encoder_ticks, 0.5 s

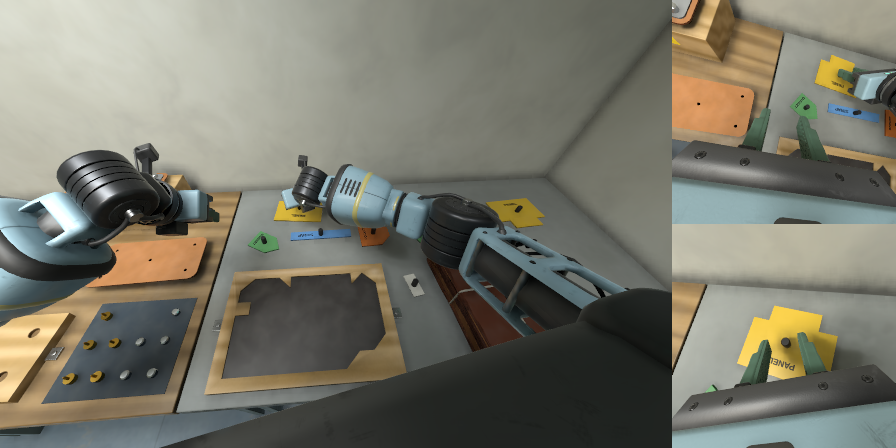R joints 92 8 -80 56 -141 52 48, 730 -38 48, 65 13 -75, 19 -98 -1, 38. L joints 86 39 -56 113 -133 91 50, 569 170 189, 56 -9 -82, -17 -99 0, 38. Torso joints 434. Base. Head -14 48. Camera 176 -19 542, 65 -16 -74, -24 -97 0
3095,2139,1140,2684,444,2641,2595,38,3024,2486,1406,3339,533,3080,2622,38,434,0,0,2048,1890,2594

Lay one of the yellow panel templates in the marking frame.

3082,2099,1138,2591,451,2592,2562,30,3024,2486,1406,3339,533,3079,2622,39,434,0,0,2048,1890,2593
